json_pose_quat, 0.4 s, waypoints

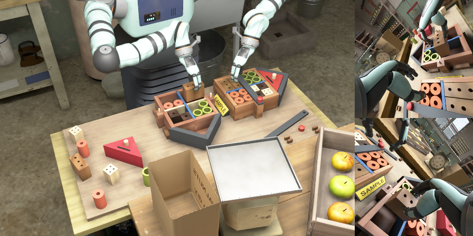R 404 4 154, 0 0 -100, 100 0 0, 32, tips 13 17 105, 21 61 106, 6 61 105. L 456 162 179, 0 -1 -100, -63 78 0, 39, tips 13 -13 105, 20 -65 105, 5 -65 105. Base. Camera 1480 -458 1107, -68 25 -69, 38 93 -4
{"right": {"position": [0.404, 0.004, 0.154], "rotation": [0.001, -0.708, -0.707, -0.002], "gripper": 0.032, "thumb": [0.013, 0.017, 0.105], "index": [0.021, 0.061, 0.106], "middle": [0.006, 0.061, 0.105]}, "left": {"position": [0.456, 0.162, 0.179], "rotation": [0.003, 0.334, -0.943, 0.003], "gripper": 0.039, "thumb": [0.013, -0.013, 0.105], "index": [0.020, -0.065, 0.105], "middle": [0.005, -0.065, 0.105]}, "base": [0.000, 0.000, 0.000]}

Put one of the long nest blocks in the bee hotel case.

{"right": {"position": [0.404, 0.004, 0.145], "rotation": [-0.011, -0.712, -0.702, 0.005], "gripper": 0.017, "thumb": [0.013, 0.027, 0.103], "index": [0.020, 0.054, 0.104], "middle": [0.006, 0.056, 0.104]}, "left": {"rotation": [0.002, 0.334, -0.943, 0.003], "thumb": [0.012, -0.013, 0.105], "index": [0.020, -0.064, 0.105]}}
